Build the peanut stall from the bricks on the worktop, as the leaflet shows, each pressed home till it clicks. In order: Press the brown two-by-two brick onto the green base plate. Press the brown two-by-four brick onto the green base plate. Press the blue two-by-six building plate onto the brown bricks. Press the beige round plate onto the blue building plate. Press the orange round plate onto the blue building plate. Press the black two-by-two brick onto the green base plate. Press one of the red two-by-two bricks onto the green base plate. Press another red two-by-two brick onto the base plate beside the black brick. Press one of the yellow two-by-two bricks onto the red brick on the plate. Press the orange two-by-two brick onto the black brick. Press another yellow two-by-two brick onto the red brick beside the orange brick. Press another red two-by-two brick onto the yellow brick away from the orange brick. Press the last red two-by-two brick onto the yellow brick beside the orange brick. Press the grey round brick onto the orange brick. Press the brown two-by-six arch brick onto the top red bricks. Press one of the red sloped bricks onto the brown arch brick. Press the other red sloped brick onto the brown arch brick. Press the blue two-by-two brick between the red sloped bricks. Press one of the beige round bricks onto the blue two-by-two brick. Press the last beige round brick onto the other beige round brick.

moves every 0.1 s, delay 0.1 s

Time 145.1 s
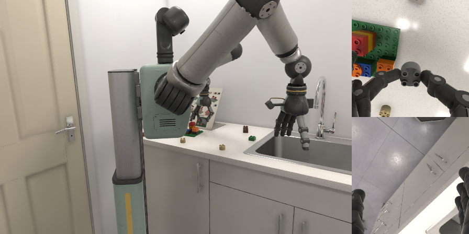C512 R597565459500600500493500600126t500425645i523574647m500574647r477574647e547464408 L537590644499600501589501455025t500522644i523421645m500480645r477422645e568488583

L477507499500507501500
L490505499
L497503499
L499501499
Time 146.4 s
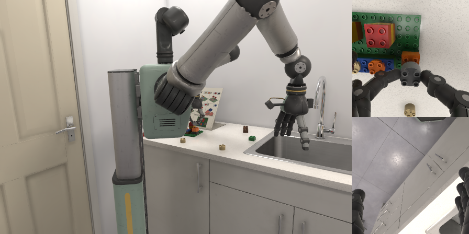C512 R597565459500600500493500600126t500425645i523574647m500574647r477574647e547464408 L526593644498600501584502445025t500522644i523421645m500480645r477422645e568490590

L500511502
L500510502
L499505501
L499503500500500500500
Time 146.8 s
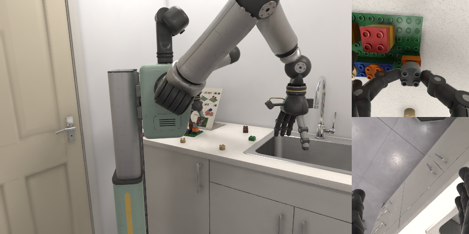C512 R597565459500600500493500600126t500425645i523574647m500574647r477574647e547464408 L526596645497600501584503446025t500522644i523421645m500480645r477422645e568493591

L499503499
L499505499
L499508499500500501500
L499509499
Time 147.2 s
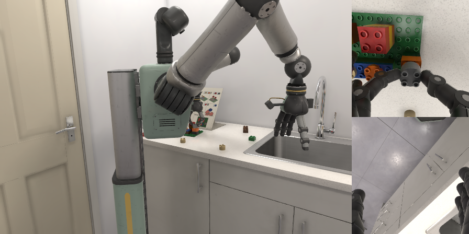C512 R596565459500600500493500600126t500425645i523574647m500574647r477574647e547464408 L526598645497600501584503446025t500522644i523421645m500480645r477422645e569494591

L499508499
L499508499500500500500
hold
L499504500
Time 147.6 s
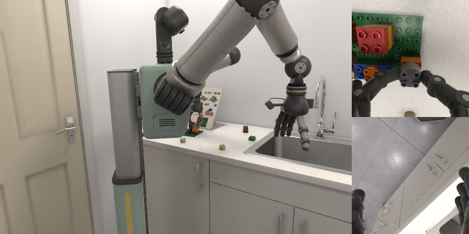C512 R596565459500600500493500600126t500425645i523574647m500574647r477574647e547464408 L526598645496600502584504446024t500522643i523421645m500480645r477422645e569495591

L499502500
L499502500
hold
hold
L499501499t500481493i500501500m500530486
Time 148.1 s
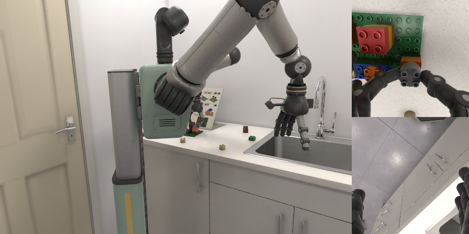C512 R597565459500600500493500600126t500425645i523574647m500574647r477574647e547464408 L526598645496600501584504446024t500522643i523421645m500480645r477422645e569495591

Lt500493498m500511497
Lt500501500i500499500m500500501
L498500500i500499500m500499500
Lt500501500
L499499500m500500499
L499494499t500502500m500498500
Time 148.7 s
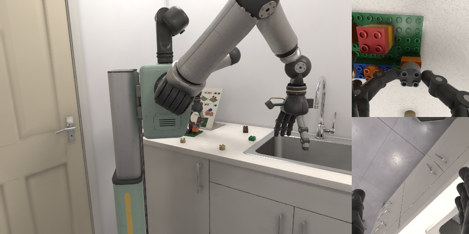C512 R597565459500600500493500600126t500425645i523574647m500574647r477574647e547464408 L526598645496600501584504446029t500524644i523421645m500477646r477422645e569495591

L501489500t500508500i500492496m500493500r500492496
L510484501500499499500t500511501i500486492m500491501r500486492
L522482503500497499500t500508501i500486492r500482488
L535484506500496500500t500504501i500488492r500487491e499488481
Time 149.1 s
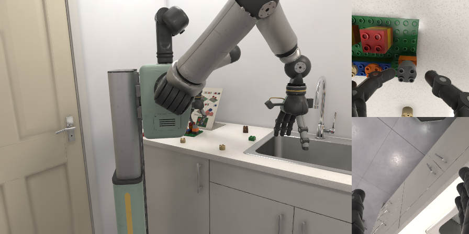C512 R597565459500600500493500600126t500425645i523574647m500574647r477574647e547464408 L529593645497600501585503447044t500532644i523412640m500470646r477412640e569492589

L544488508500495500500i500491493m500499500r500490492
L549490508500494500500r500494495
L550492508500494500500i500496497r500495496
L550494509500494499500i500496496r500497498
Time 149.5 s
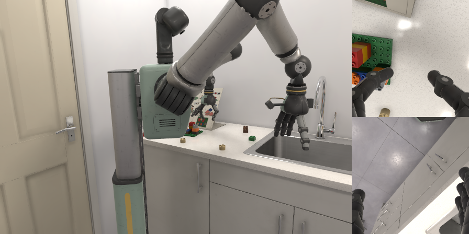C512 R597565459500600500493500600126t500425645i523574647m500574647r477574647e547464408 L549588648496600501589504454048t500534645i523403634m500468647r477400631e568488581

L550495509500494499500e498496502
L550495509500494499500i500497497e497496506
L551496509500494499500e498499510
L550499509500494500500e499503514
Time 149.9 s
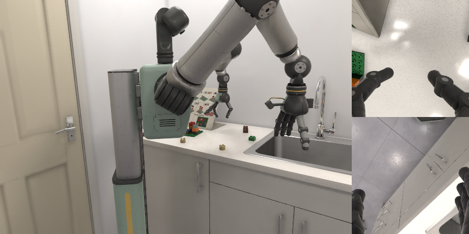C512 R597565459500600500493500600126t500425645i523574647m500574647r477574647e547464408 L571586652496600501593503462048t500534645i523399630m500468647r477397629e568487582

L551502509501494500500i500499499e499506518
L549507509501495499500
L548511509500495499500
L542521507500495499500
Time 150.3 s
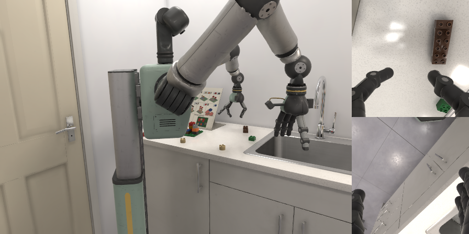C512 R597565459500600500493500600126t500425645i523574647m500574647r477574647e547464408 L594588656496600501595504470048t500534645i523398629m500468647r477398629e567489589

L535529506501496499500
L521530504501497499500
L508524501
L501513499
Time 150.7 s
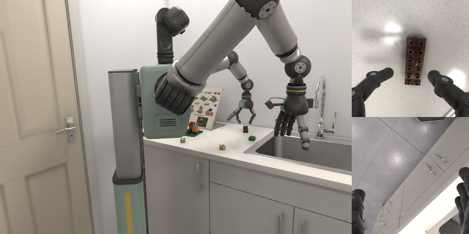C512 R597565459500600500493500600126t500425645i523574647m500574647r477574647e547464408 L607600659496600501597504476048t500534645i523398629m500468647r477398629e568499599

L498503499500500499500
L498499499
hold
L499500499t500498500m500502500
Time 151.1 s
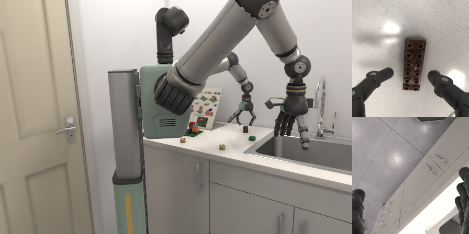C512 R596565459500600500493500600126t500425645i523574647m500574647r477574647e547464408 L607602658497600501597503476048t500534645i523398629m500468647r477398629e568501599

L500506498t500495500m500505500
L501512497500499500500
L500512498t500495500m500505500
L499510499t500495500m500505500
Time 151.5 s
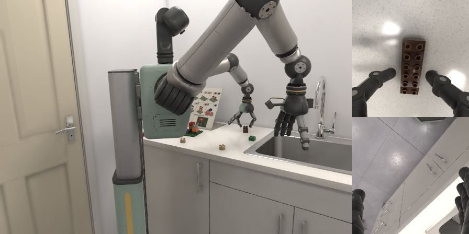C512 R597565459500600500493500600126t500425645i523574647m500574647r477574647e547464408 L608606658497600501597503477040t500530645i523398629m500473647r477398629e569503600

L499506499t500495500m500505500
L499502499t500495500m500505500
Lt500495500m500505500
Lt500495500m500505500
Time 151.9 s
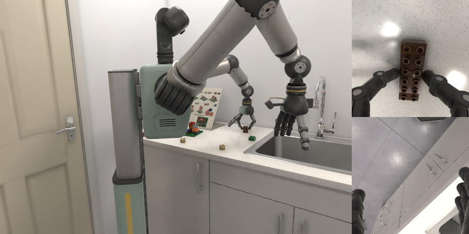C512 R597565459500600500493500600126t500425645i523574647m500574647r477574647e547464408 L608609658497600501597503477029t500525645i523398629m500478647r477398629e569505600

Lt500495498i500501501m500509497r500501501
Lt500485494i500503503m500524489r500504504
L499497499t500475489i500506505m500537480r500506505
L498484499t500473488i500506505m500539478r500506505
L496469499500499499500t500473487i500506505r500508506
L491458500500497500500t500473488i500506505r500505504
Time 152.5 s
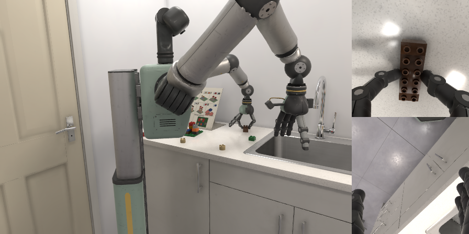C512 R597565459500600500493500600126t500425645i523574647m500574647r477574647e547464408 L608606658497600501597503477025t500523644i523402633m500480646r477405635e569504599

L485451500500495500500i500507505m500539478r500503502e491467494
L477451501500491500500i500507504r500501501e489464491
L468456502500488500500i500507504e488466492
L460466502500485500500i500507504r500502501
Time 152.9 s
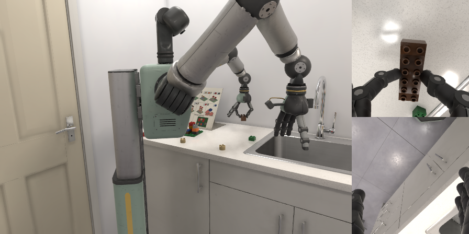C512 R597565459500600500493500600126t500425645i523574647m500574647r477574647e547464408 L602587658498600501599502485025t500522644i523410639m500480646r477411640e565489596

L454473502499483501500i500507504r500501501
L450482503499481501500i500507504r500501501
L448490504500480500500r500502501
L447496504500480500500i500503501r500500499
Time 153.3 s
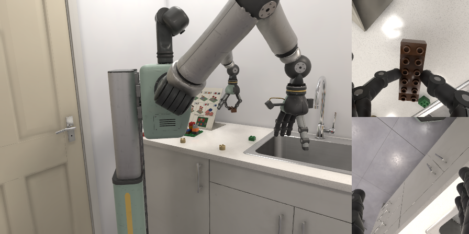C512 R597565459500600500493500600126t500425645i523574647m500574647r477574647e547464408 L583575660498600500599502510025t500522644i523418643m500480646r477411640e561478591

L445500504499479501500
L446504504499479500500e492492507
L447507504500480500500i500501500e492494509
L446508504500480501500
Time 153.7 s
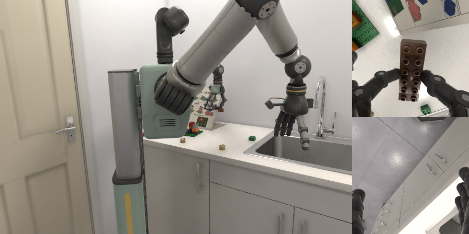C512 R597565459500600500493500600126t500425645i523574647m500574647r477574647e547464408 L561575662498600499592502540025t500522644i523421645m500480646r477416643e557474592

L447508504500480501500
L447509503500479500500
L447510503500479500500
L446512504500480500500
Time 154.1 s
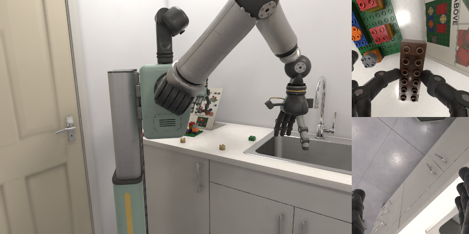C512 R597565459500600500493500600126t500425645i523574647m500574647r477574647e547464408 L538579664499600498575502566025t500522644i523422645m500480646r477416643e554473599

L451513504500482500500e487502526
L462514502500485500500e489503522
L476513501500491501500e494505515
L488509500500496501500e499506508
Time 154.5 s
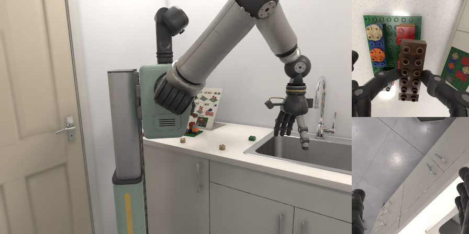C512 R596565459500600500493500600126t500425645i523574647m500574647r477574647e547464408 L518585666500600498555502583025t500522644i523422645m500480646r477416643e549473610

L497503499
L500500499
hold
hold
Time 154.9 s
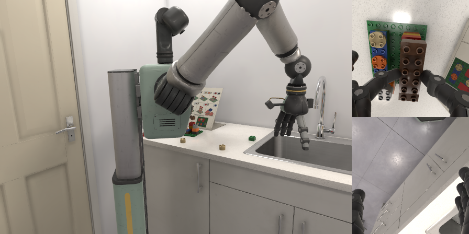C512 R597565459500600500493500600126t500425645i523574647m500574647r477574647e547464409 L515587666499600498552502585025t500522644i523422645m500480646r477416643e548475612

L498506497
L499512496500499501500
L499510497
L500504499
